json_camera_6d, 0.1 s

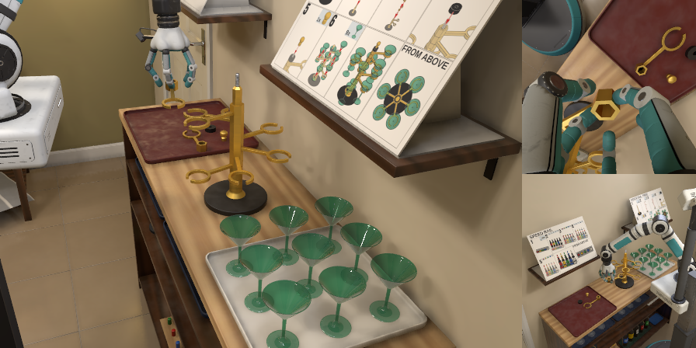R -246 -262 1431, 2 91 41, 98 -10 17, 69, tips 0 -39 146, 20 -7 148, 26 36 146, -26 36 147, -21 -7 148. Base. Camera 1587, 4 -87 -49
{"arm": {"position": [-0.246, -0.262, 1.431], "rotation": [-0.196, -0.400, 0.895, 0.980, -0.100, 0.171], "gripper": 0.069, "thumb": [0.000, -0.039, 0.146], "index": [0.020, -0.007, 0.148], "middle": [0.026, 0.036, 0.146], "ring": [-0.026, 0.036, 0.147], "little": [-0.021, -0.007, 0.148]}, "base": [0.000, 0.000, 0.000]}

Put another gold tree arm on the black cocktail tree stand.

{"arm": {"position": [-0.224, -0.273, 1.384], "rotation": [-0.182, -0.393, 0.901, 0.983, -0.089, 0.159], "gripper": 0.070, "thumb": [0.000, -0.039, 0.147], "index": [0.003, -0.006, 0.139], "middle": [0.026, 0.036, 0.147], "ring": [-0.026, 0.036, 0.146], "little": [-0.003, -0.005, 0.139]}, "base": [0.000, 0.000, 0.000]}
